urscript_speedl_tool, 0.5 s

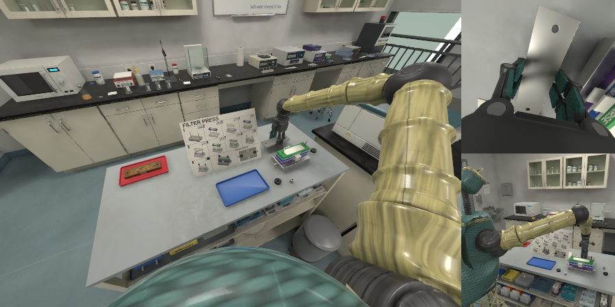R 295 631 781, 0 100 0, 43 0 -90, 56. Base. Head -14 44. Camera 686, 0 70 72, 100 0 0

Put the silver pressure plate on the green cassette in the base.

speedl(in_tool([0.000, 0.148, -0.160, 0.00, 0.00, 0.02]), a=5)
rq_move(151)
set_base([0.000, 0.000, 0.000])
set_head([0.00, 0.00])
